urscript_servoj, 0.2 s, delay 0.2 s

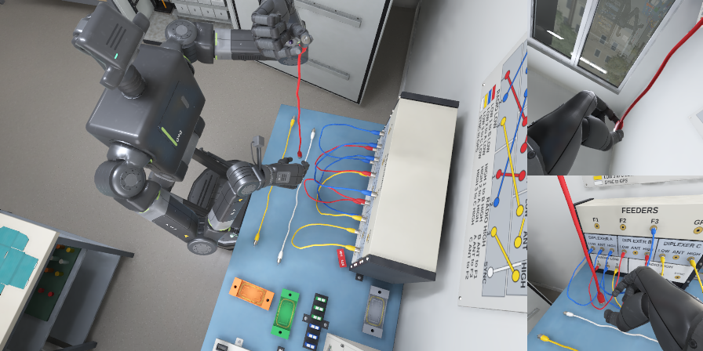R joints 29 12 -29 128 28 -91 63, 413 8 230, 0 64 -77, 100 0 0, 15, tips 15 26 124, 15 68 125, 6 44 74, -10 40 66, -22 39 60. L joints 75 19 -16 114 75 -52 -91, 424 33 710, 79 -45 42, 50 87 0, 2, tips 14 -35 124, 16 -60 126, 6 -45 64, -10 -43 57, -22 -42 52. Torso joints 387. Base. Camera 529 -346 1150, -21 29 -93, 95 29 -12
servoj([0.5027, 0.2135, -0.5074, 2.2260, 0.4969, -1.5801, 1.1001]) # right
rq_move(216) # right
set_thumb([0.015, 0.026, 0.124]) # right
set_index([0.015, 0.068, 0.125]) # right
set_middle([0.006, 0.044, 0.074]) # right
set_ring([-0.010, 0.040, 0.066]) # right
set_little([-0.022, 0.039, 0.060]) # right
servoj([1.3173, 0.3235, -0.2824, 1.9863, 1.3044, -0.9057, -1.5901]) # left
rq_move(250) # left
set_thumb([0.014, -0.035, 0.124]) # left
set_index([0.016, -0.060, 0.126]) # left
set_middle([0.006, -0.045, 0.064]) # left
set_ring([-0.010, -0.043, 0.057]) # left
set_little([-0.022, -0.042, 0.052]) # left
set_torso([0.387])
set_base([0.000, 0.000, 0.0000])

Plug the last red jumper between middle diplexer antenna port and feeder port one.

servoj([0.5386, 0.2241, -0.5748, 2.2081, 0.4828, -1.5560, 1.1596]) # right
rq_move(215) # right
set_little([-0.021, 0.039, 0.060]) # right
servoj([1.3181, 0.3233, -0.2825, 1.9846, 1.3051, -0.9057, -1.5911]) # left
rq_move(255) # left
set_thumb([0.015, -0.043, 0.123]) # left
set_index([0.017, -0.053, 0.124]) # left
set_ring([-0.010, -0.043, 0.056]) # left
set_base([0.000, 0.000, -0.0001])
